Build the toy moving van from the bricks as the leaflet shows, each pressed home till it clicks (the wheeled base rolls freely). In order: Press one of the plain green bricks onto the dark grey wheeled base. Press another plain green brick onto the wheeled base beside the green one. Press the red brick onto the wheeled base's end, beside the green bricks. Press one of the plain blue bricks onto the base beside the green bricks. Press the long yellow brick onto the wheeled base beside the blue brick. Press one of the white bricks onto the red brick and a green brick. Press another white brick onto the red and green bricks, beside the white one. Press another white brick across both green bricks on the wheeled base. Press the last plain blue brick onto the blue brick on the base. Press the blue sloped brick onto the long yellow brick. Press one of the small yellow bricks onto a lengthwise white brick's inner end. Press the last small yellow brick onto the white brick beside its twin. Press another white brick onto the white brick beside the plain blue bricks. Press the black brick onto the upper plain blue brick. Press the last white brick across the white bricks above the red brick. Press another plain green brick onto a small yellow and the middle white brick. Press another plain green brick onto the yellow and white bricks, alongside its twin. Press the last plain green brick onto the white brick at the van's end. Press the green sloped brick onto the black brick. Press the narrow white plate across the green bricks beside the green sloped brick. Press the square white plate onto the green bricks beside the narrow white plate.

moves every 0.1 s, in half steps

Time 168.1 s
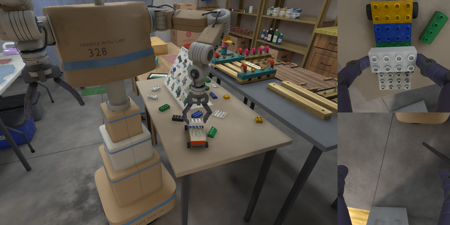C533 R410575377500600500587500549126t500426646i500574647e358487381 L528627426500600500600500501057t500536646i500463646e552531467

L498512501
L500526500
L502526499500502500500
L503520498
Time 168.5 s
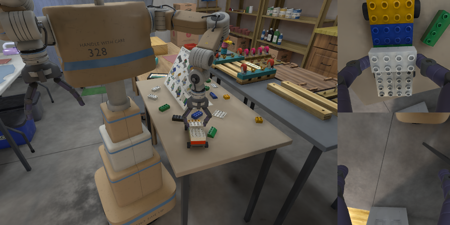C533 R410575377500600500587500549126t500426646i500574647e358487381 L528632426500600500600500500057t500536646i500463646e551534466

L502514499500500500500
L498508501
L495504503
L493500504
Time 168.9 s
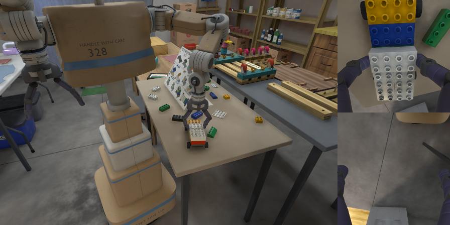C533 R410575377500600500587500549126t500426646i500574647e358487381 L528634425500600500600500500057t500536646i500463646e550536465

L498500504
L499502503
L499512503
L499520503
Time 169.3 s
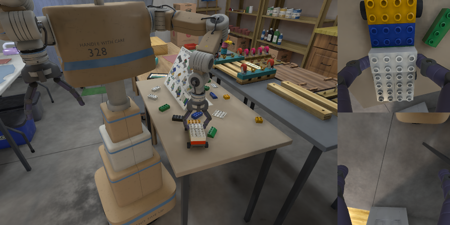C533 R410575377500600500587500549126t500426646i500574647e358487381 L528634425500600500600500500056t500536645i500463646e550536465

L500524504
L500524504
L498514505
L499504507
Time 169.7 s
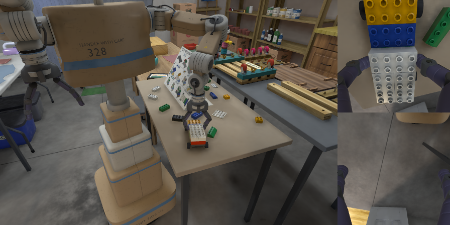C533 R410575377500600500587500549126t500426646i500574647e358487380 L528635425500600500600500500056t500536645i500463645e550537465

L499504507
hold
hold
hold
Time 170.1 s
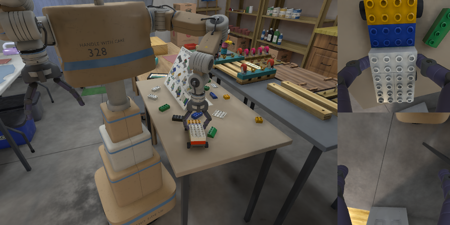C533 R410575377500600500587500549126t500426646i500574647e358487381 L528635425500600500600500500056t500536645i500463645e550537465

hold
hold
L500504504t500480496i500529493
L500500504t500497500i500505500
L500498504t500502500i500499500
